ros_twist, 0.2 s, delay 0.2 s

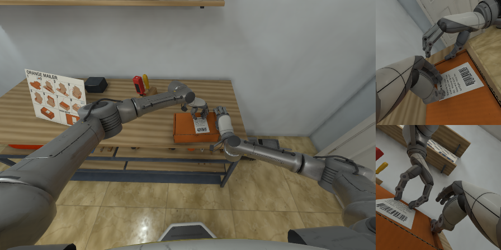R 673 -189 917, 84 5 -54, 54 4 84, 54, tips 13 19 132, 25 88 135, 6 89 135, -11 89 131. L 698 -99 892, 0 -2 -100, -24 97 -2, 26, tips 15 -30 133, 25 -73 135, 7 -72 135, -11 -74 131. Base. Head -3 50. Camera 129 -5 1506, 64 -3 -77, -5 -100 0

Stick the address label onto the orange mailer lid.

right_twist: {linear: {x: -0.005, y: -0.007, z: 0.069}, angular: {x: 0.00, y: 0.00, z: 0.00}}
right_gripper: {position: 0.070}
right_thumb: {thumb_x: 0.000, thumb_y: 0.000, thumb_z: 0.000}
right_index: {index_x: 0.000, index_y: 0.000, index_z: 0.000}
right_middle: {middle_x: 0.000, middle_y: 0.000, middle_z: 0.000}
right_ring: {ring_x: 0.000, ring_y: 0.000, ring_z: 0.000}
left_twist: {linear: {x: 0.002, y: 0.002, z: 0.062}, angular: {x: 0.00, y: 0.00, z: 0.00}}
left_gripper: {position: 0.029}
left_thumb: {thumb_x: -0.005, thumb_y: 0.032, thumb_z: 0.005}
left_index: {index_x: 0.000, index_y: -0.026, index_z: 0.005}
left_middle: {middle_x: 0.000, middle_y: -0.022, middle_z: 0.001}
left_ring: {ring_x: 0.000, ring_y: -0.024, ring_z: 0.000}
cmd_vel: {linear: {x: 0.000, y: 0.000}, angular: {z: 0.00}}
head: {pan: 0.00, tilt: 0.00}
